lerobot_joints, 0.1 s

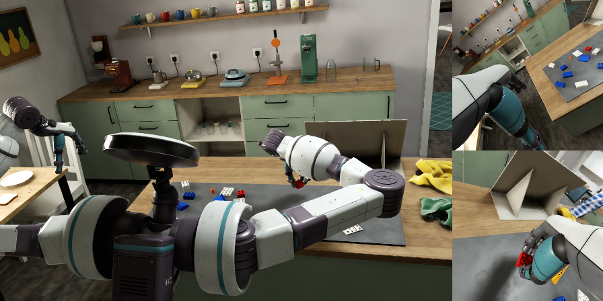R joints 118 53 -82 113 -127 101 -83, 753 -273 103, 1 1 -100, 74 -68 0, 27, tips 22 34 153, 34 81 155, 9 82 154. L joints 118 107 -33 131 110 -96 31, 361 459 395, 0 0 -100, -100 0 0, 119, tips 21 14 152, 30 -130 154, 6 -130 154. Torso joints 373. Base. Camera -707 -503 962, 85 31 -42, 28 -95 -13
{"right_j1.pos": 117.8, "right_j2.pos": 53.2, "right_j3.pos": -81.5, "right_j4.pos": 113.0, "right_j5.pos": -127.1, "right_j6.pos": 101.4, "right_j7.pos": -83.2, "right_grip.pos": 22, "right_thumb_x.pos": 21.6, "right_thumb_y.pos": 34.3, "right_thumb_z.pos": 152.9, "right_index_x.pos": 33.6, "right_index_y.pos": 81.1, "right_index_z.pos": 154.5, "right_middle_x.pos": 8.6, "right_middle_y.pos": 81.6, "right_middle_z.pos": 154.4, "left_j1.pos": 118.0, "left_j2.pos": 106.7, "left_j3.pos": -32.7, "left_j4.pos": 130.8, "left_j5.pos": 110.0, "left_j6.pos": -96.1, "left_j7.pos": 30.7, "left_grip.pos": 100, "left_thumb_x.pos": 21.4, "left_thumb_y.pos": 13.5, "left_thumb_z.pos": 151.9, "left_index_x.pos": 29.9, "left_index_y.pos": -129.6, "left_index_z.pos": 153.6, "left_middle_x.pos": 5.8, "left_middle_y.pos": -130.1, "left_middle_z.pos": 154.5, "t1.pos": 373.2, "forward.pos": 0.0, "left.pos": 0.0, "turn_left.pos": 0.0}

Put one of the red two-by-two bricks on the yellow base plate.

{"right_j1.pos": 117.6, "right_j2.pos": 56.8, "right_j3.pos": -81.3, "right_j4.pos": 111.8, "right_j5.pos": -126.5, "right_j6.pos": 105.3, "right_j7.pos": -78.9, "right_grip.pos": 10, "right_thumb_x.pos": 22.5, "right_thumb_y.pos": 47.5, "right_thumb_z.pos": 150.1, "right_index_x.pos": 32.7, "right_index_y.pos": 73.3, "right_index_z.pos": 152.5, "right_middle_x.pos": 8.2, "right_middle_y.pos": 74.9, "right_middle_z.pos": 152.2, "left_j1.pos": 117.9, "left_j2.pos": 106.6, "left_j3.pos": -32.7, "left_j4.pos": 130.8, "left_j5.pos": 109.9, "left_j6.pos": -96.2, "left_j7.pos": 30.8, "left_grip.pos": 100, "left_thumb_x.pos": 21.4, "left_thumb_y.pos": 13.5, "left_thumb_z.pos": 151.9, "left_index_x.pos": 29.9, "left_index_y.pos": -129.6, "left_index_z.pos": 153.6, "left_middle_x.pos": 5.8, "left_middle_y.pos": -130.1, "left_middle_z.pos": 154.5, "t1.pos": 373.5, "forward.pos": 0.0, "left.pos": 0.0, "turn_left.pos": 0.0}
